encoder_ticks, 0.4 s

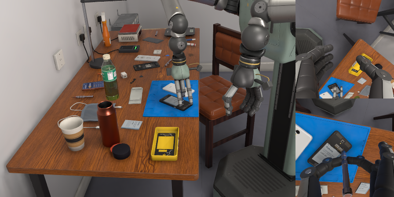R joints 111 31 -119 119 -61 8 103, 450 -114 72, 0 8 -100, 31 95 8, 5, tips 0 -13 129, 23 81 144, 0 10 131, -23 81 144. L joints 139 55 -126 125 -76 15 -26, 472 291 216, 18 0 -98, 98 -2 18, 52, tips 0 36 145, 23 -34 146, 0 -34 146, -23 -34 146. Torso joints 628. Base. Camera 1056 971 770, -33 -80 -49, -90 42 -8
3312,2398,696,3399,1349,2136,3224,5,0,-13,129,23,81,144,0,10,131,-23,81,144,3632,2677,614,3473,1187,2220,1755,52,0,36,145,23,-34,146,0,-34,146,-23,-34,146,628,0,0,2048

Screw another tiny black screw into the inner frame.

3313,2441,638,3281,1477,2267,2594,0,0,9,112,23,82,144,0,-23,100,-23,82,144,3631,2677,614,3473,1187,2220,1755,52,0,36,145,23,-34,146,0,-34,147,-23,-34,147,628,0,0,2048
